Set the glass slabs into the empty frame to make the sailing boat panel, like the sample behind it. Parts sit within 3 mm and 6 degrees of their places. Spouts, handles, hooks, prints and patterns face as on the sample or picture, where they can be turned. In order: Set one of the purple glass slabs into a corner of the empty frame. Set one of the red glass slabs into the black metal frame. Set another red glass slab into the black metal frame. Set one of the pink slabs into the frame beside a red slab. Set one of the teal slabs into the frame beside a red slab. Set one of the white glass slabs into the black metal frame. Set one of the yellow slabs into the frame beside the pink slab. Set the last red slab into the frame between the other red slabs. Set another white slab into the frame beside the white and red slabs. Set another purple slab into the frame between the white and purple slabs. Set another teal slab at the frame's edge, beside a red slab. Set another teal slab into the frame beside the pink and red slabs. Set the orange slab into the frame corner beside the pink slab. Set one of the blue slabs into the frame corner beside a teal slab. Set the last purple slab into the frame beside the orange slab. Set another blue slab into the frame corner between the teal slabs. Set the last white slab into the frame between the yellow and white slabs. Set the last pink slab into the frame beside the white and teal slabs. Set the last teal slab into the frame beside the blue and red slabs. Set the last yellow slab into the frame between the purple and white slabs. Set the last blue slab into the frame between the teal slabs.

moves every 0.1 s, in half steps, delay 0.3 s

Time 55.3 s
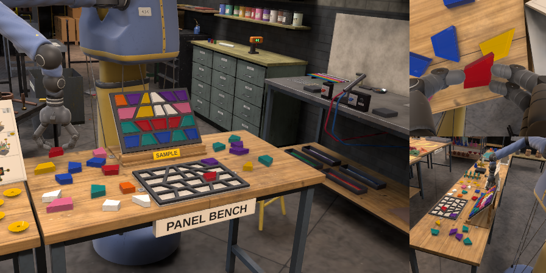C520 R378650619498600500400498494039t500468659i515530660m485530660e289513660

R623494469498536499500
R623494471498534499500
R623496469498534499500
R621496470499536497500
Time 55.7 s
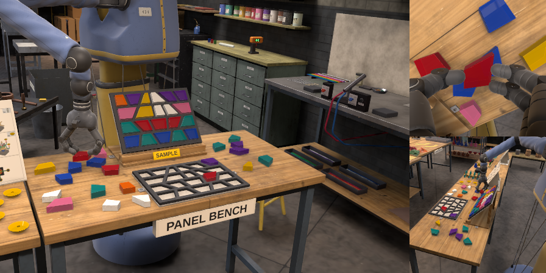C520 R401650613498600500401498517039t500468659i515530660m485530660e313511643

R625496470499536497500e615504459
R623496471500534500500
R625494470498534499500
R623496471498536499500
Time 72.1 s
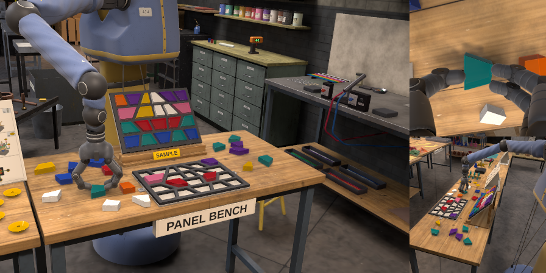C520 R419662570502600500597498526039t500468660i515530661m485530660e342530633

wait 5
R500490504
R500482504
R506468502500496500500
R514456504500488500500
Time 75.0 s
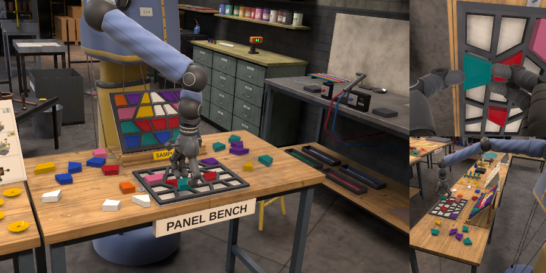C520 R494654575499600502451498587039t500468659i515529660m485530660e411522629

R502514505
R502516505
R500516504
R499514502
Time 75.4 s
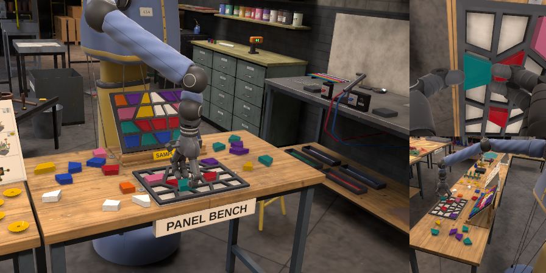C520 R494656575499600502451498587039t500468659i515529660m485530660e412524630

R499510502
R500506504
R500500504
hold
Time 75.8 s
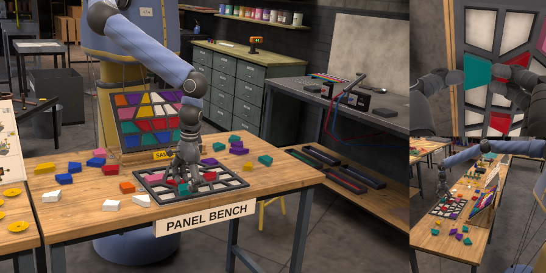C520 R494660575499600502451498587039t500468659i515530660m485530660e414526630

hold
R498498504t500508497i500494498m500494498
Rt500503499i500498499m500498499
Rt500499500i500501500m500501500
Rt500498500i500502500m500502500
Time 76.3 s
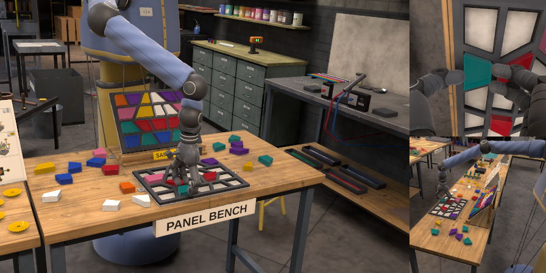C520 R494661576499600502451498587039t500468659i515530660m485530660e414527630

R501490503t500496500i500504500m500504500
R499478502
R488464497500504500500m500502500
R474458489500506500500
R449460472500510500500
R424468460500514500500e459488489
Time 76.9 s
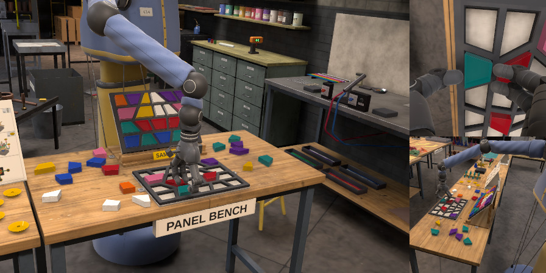C520 R494657575499600502452498588046t500465659i515533660m485533660e412524630

R403484447500518500500t500501500e452496491
R398500443500518500500
R407514448500516500500
R425518460500514500500
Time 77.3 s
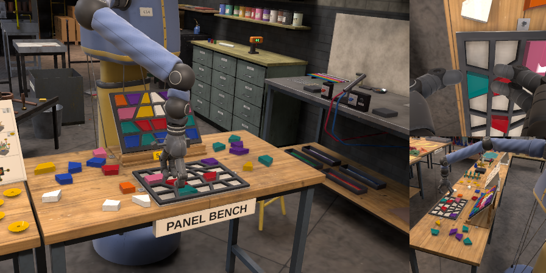C520 R476652565499600502463498593046t500465659i515534660m485533660e400520627

R452516476499510502500
R476512490499506502500
R494504500
R497498503
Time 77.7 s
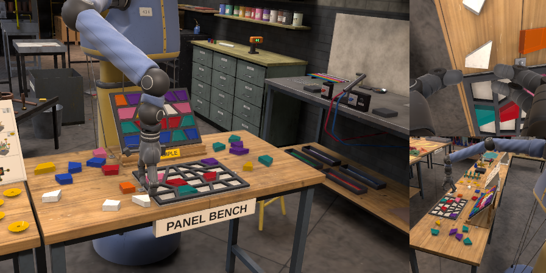C520 R462656557500600502471498596046t500465659i515534660m485533660e393523627

R498496504498500499500
hold
hold
R500504504
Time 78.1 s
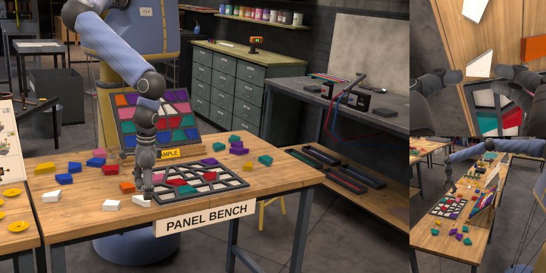C520 R461657556500600502472498596046t500465659i515534660m485533660e392524627

R500512504
R500516504
R500518504500502500500
R500516506
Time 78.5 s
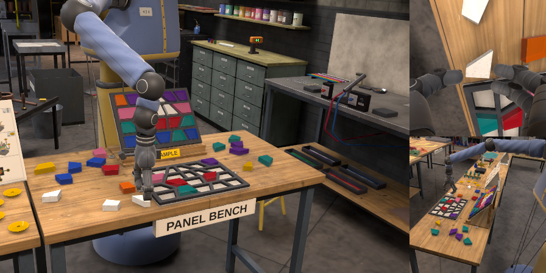C520 R461659556500600502472498596046t500465659i515534660m485533660e392525627

R500508506
R500500504
hold
hold
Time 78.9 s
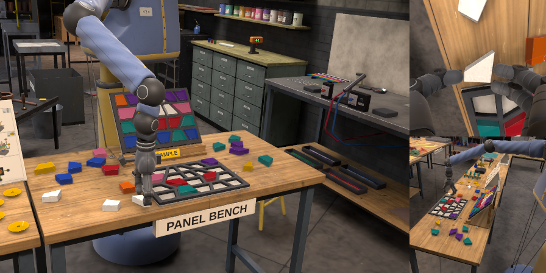C520 R461662557500600502472498596046t500465659i515534660m485533660e394527627

Rt500502500i500496500m500496500
Rt500510500i500495500m500490500
Rt500507500i500495500m500495500
Ri500495500m500499500
R498498504t500501498i500498499m500498499
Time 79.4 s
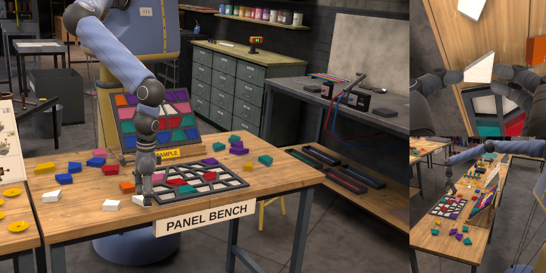C520 R461662557500600502472498596039t500469660i515530660m485530660e394528627

Rt500505497i500495498m500495498
Rt500508496i500493497m500492497
Rt500510495i500492497m500491497
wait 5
R498488504
R500478504
R503464508500506500500
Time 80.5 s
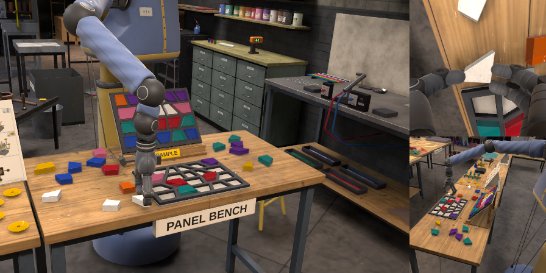C520 R461662557500600502472498596039t500469659i515530660m485530660e394528627

R505454515500518500500
R510452532500544500500
R516456550500568500500e477494497
R523468564500578500500
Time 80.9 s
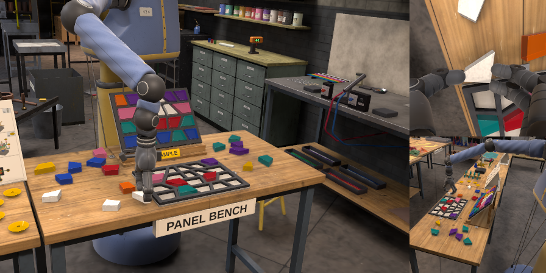C520 R462655558500600502482498598039t500469659i515530660m485530660e391524627

R527480570500580500500
R530490575500582500500
R528494574500582500500
R528498574501580498500
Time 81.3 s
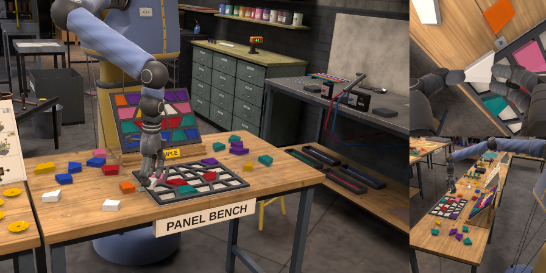C520 R467650572501600501539499592039t500469659i515530660m485530660e382524626

R528498574501580498500e497524503
R528496574501582498500e497520503
R528494572501580498500
R526498573503582499500
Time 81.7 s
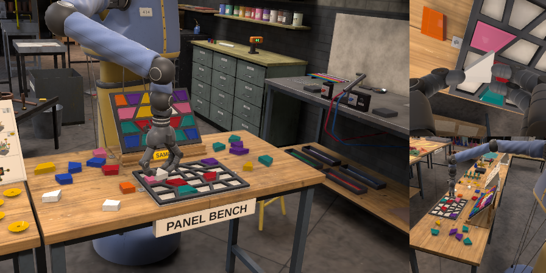C520 R473650585501600500580499560039t500469659i515530660m485530660e378529627

R528496572503580499500
R528498574500580500500
R527496572500578500500e514520504
R527498572501578498500
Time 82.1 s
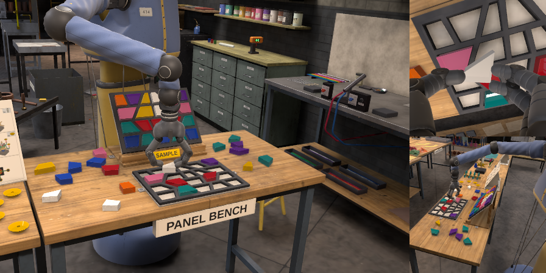C520 R480650602502600500600498496039t500469659i515530660m485530660e377534628

R527500572501580498500
R526506569500580500500
R526508563500578500500e526526506
R519510549500564500500e525506502
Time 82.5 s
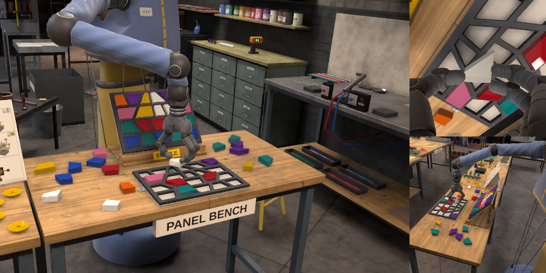C520 R484650615502600498585498447039t500469659i515530660m485530660e379539629

R511510531501542498500e518494499
R506506516503522499500e512492498
R501500509
R498496504500502500500
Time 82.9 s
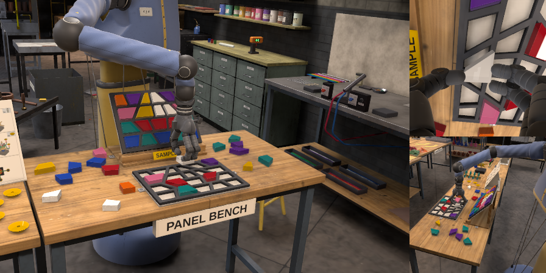C520 R489653625501600498552498415039t500469659i515530660m485530660e384540629

hold
hold
R501498503e503496499
R501502503e505490498
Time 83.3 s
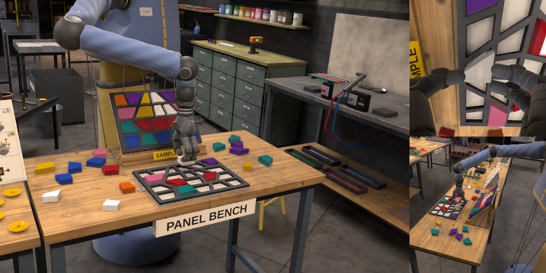C520 R489654626501600499549498413039t500469659i515530660m485530660e384540629

R499504502e505488498
R497508501e505488498
R497508501
R497508501
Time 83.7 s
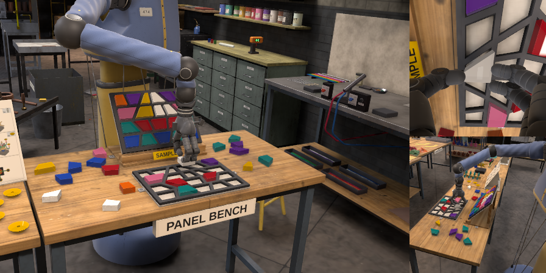C520 R489655626501600498549498413039t500469659i515530660m485530660e385538629

R497510503
R498512504
R499510502
R499510502
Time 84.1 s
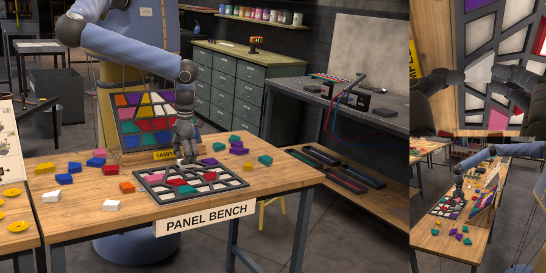C520 R488657625501600499549498413039t500469659i515530660m485530660e385538629

R499506502
R498504504
hold
hold
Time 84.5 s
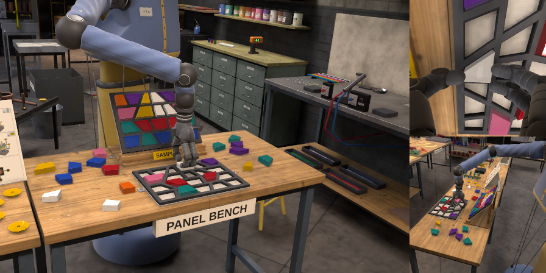C520 R488660625501600499549498413039t500469659i515530660m485530660e386539629

R501496503
hold
Rt500507497i500493497m500493498
R498498504t500503499i500498499m500498499
Rt500499500i500501500m500501500
R501498503t500498500i500502500m500502500
R501496503t500496500i500504500m500504500
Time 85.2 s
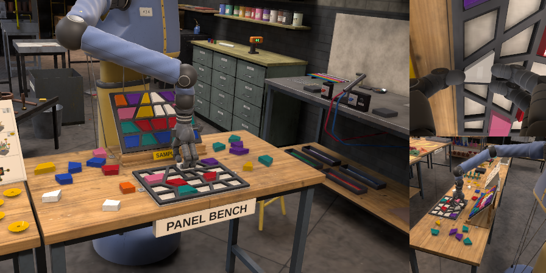C520 R488661625501600499549498413039t500469659i515530660m485530661e386539629

R501488503
R497478503
R487468499
R473460493
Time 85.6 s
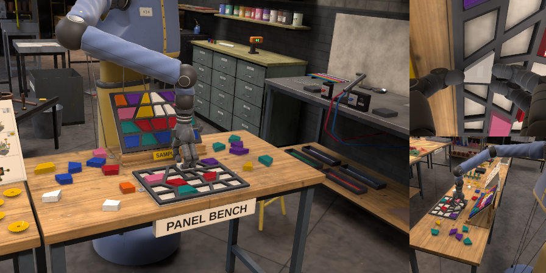C520 R488661625501600499549498413044t500466659i515532660m485532661e386539629

R449460483500498500500t500500499
R422468474500496500500e425476497
R396480468500496500500e404476501
R386490468e393482508
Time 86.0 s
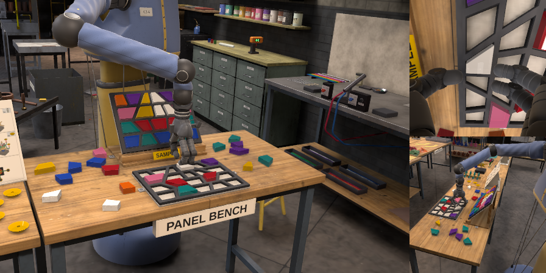C520 R484654624501600498549498413047t500465659i515534660m485534661e378536628

R377496468500498500500e391486513
R378498471500496500500e395486517
R376496475499496502500e396484522
R377496477499496502500e396484526
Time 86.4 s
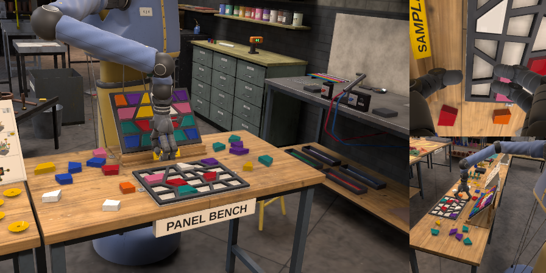C520 R462651617501600498551498414046t500465658i515534660m485534661e356531630

R378496480e396482531
R377496484502496501500
R376496485
R375496489500496500500
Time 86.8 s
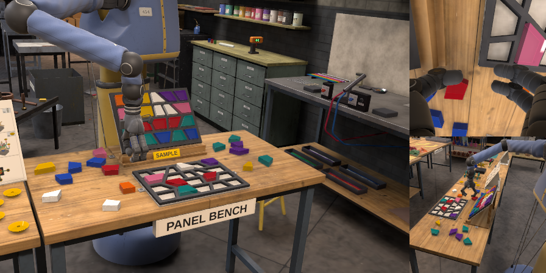C520 R435651611501600498554497416047t500465658i515534660m485534661e333526636

R376496492
R374496495500498500500
R375496498500496500500
R372498501
